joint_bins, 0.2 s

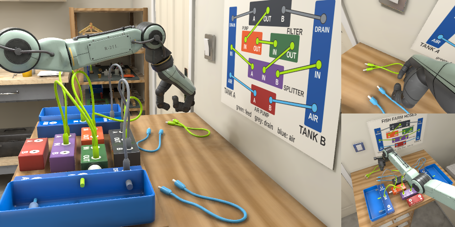R joints -15 56 45 5 -72 23, 837 252 86, -19 27 -94, 98 -4 -20, 6, tips 22 38 129, 24 74 131, 8 53 89, -14 48 80. Torso joints 699. Base. Camera 584 -833 371, 22 94 -25, 97 -22 0

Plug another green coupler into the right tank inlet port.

118 127 126 135 137 113 15 128 128 128 128 128 128 128 128 128 128 128 128 128 128 128 128
